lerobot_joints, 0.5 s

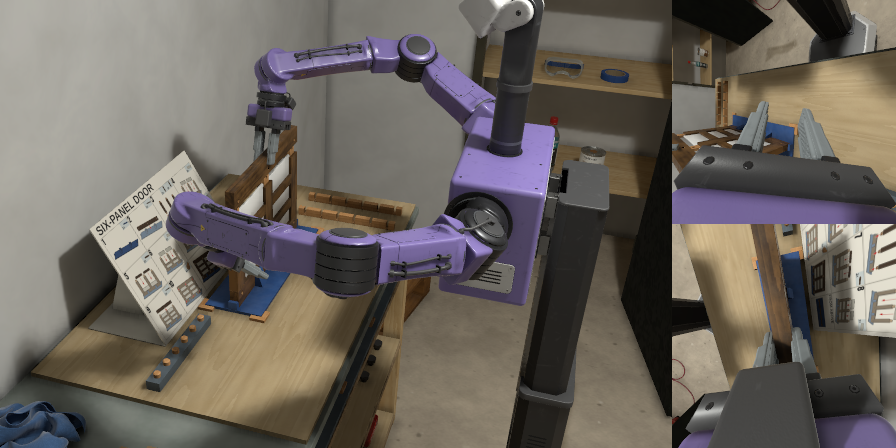R joints 121 27 58 70 -16 -89 -33, 601 -121 1164, 0 34 -94, 100 0 0, 22. L joints 118 58 56 89 5 -109 41, 459 240 1122, -40 -59 -70, 12 73 -68, 40. Torso joints 831. Base. Camera -21 1411 1924, 24 -84 -49, -96 -29 3
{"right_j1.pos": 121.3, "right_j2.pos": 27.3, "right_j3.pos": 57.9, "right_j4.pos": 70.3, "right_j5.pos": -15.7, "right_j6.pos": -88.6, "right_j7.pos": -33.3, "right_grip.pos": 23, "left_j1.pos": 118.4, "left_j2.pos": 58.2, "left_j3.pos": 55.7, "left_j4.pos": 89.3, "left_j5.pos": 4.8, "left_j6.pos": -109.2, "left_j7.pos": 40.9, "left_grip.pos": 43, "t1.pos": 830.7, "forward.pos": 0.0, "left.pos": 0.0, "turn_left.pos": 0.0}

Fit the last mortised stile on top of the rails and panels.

{"right_j1.pos": 120.0, "right_j2.pos": 27.9, "right_j3.pos": 57.1, "right_j4.pos": 71.9, "right_j5.pos": -17.6, "right_j6.pos": -85.4, "right_j7.pos": -34.7, "right_grip.pos": 0, "left_j1.pos": 118.4, "left_j2.pos": 58.2, "left_j3.pos": 55.7, "left_j4.pos": 89.4, "left_j5.pos": 4.8, "left_j6.pos": -109.2, "left_j7.pos": 40.9, "left_grip.pos": 43, "t1.pos": 830.7, "forward.pos": 0.0, "left.pos": 0.0, "turn_left.pos": 0.0}
